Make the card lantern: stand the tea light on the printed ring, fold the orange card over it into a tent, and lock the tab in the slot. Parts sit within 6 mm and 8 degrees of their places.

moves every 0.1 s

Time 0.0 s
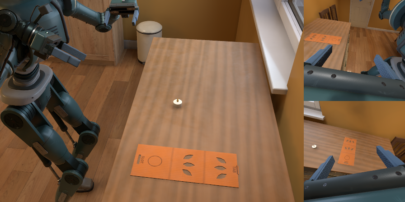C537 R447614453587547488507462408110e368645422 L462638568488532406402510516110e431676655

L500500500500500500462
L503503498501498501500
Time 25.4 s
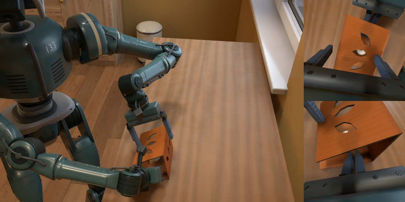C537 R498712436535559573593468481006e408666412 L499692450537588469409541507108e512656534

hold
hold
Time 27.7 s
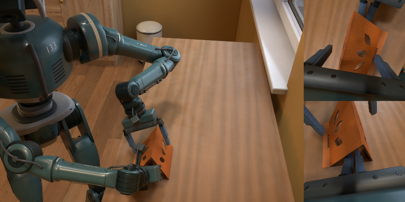C537 R497710434535560572593469480007e405667409 L496698450537588469409540507110e511660533

R490492480500508501500 L504461501
R489490479500509502500 L507460502
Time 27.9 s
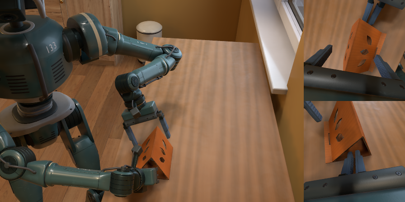C537 R495709430539560570592469475007e401669405 L497689451536588469409540507110e512657532

R490490483500508502500 L510461502
R493493488500506501500 L512465502
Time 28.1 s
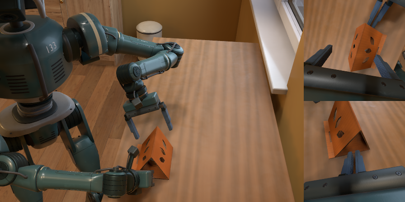C537 R493706426542561567591471469007e396670401 L498681451536588469409540507110e514654531

R496497494 L511473502
L508482502
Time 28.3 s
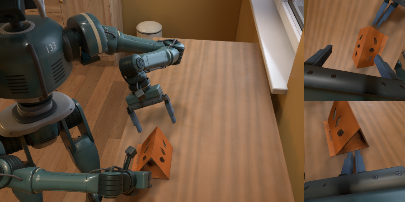C537 R492705424544561566590471467007e394671400 L501675452536588469409540507110e515651531

L504491501
R500500500500500501500
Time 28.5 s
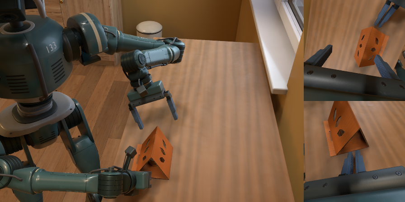C537 R492705424544561566590471467007e394671400 L502672452536588469409540507110e515650531

hold
hold
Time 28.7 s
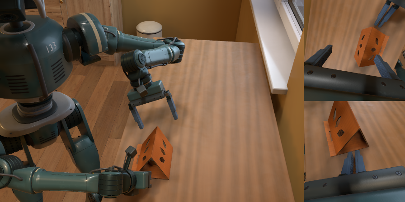C537 R492705424543562566590472467007e395670400 L502672452536588469409540507110e515650531

hold
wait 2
L499500501
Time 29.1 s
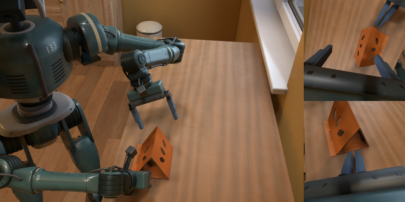C537 R492705424543562566590472467007e395670400 L502672452537588469409540507110e515650531

hold
hold
hold
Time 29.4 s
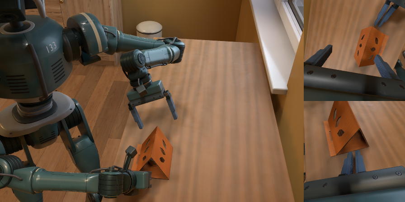C537 R492705424543562566590472467007e395670400 L501672452537588469409540507110e515650531

R499498499500501500540
R496495497500503501540
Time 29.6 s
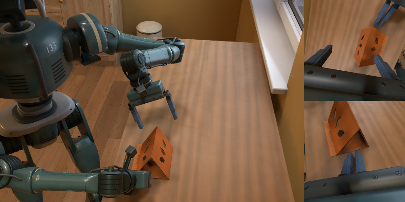C537 R491705424544562565590472466012e394670400 L501672452537588469409540507110e515650531

R493492494500504502540
R491489493500505503540
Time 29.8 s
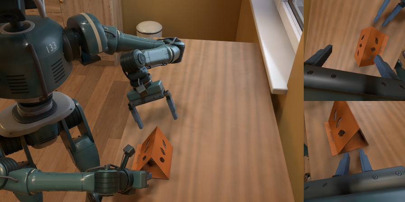C537 R490703423545563564589474463030e392671398 L501672452537588469409540507110e515650531

R490486492500506504540e487502492
R489485492501507504540e487502492
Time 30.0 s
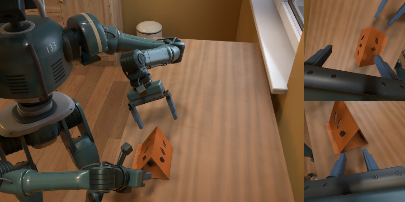C537 R487699421546564562588477459048e390671396 L501672452537588469409540507110e515650531

R490487492501507503540
R491489492500506503540
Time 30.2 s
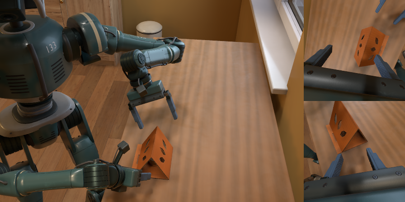C537 R485697419547565560587479455066e387671394 L501672452537588469409540507110e515650531

R494492494500504502540
R496494496500502501539
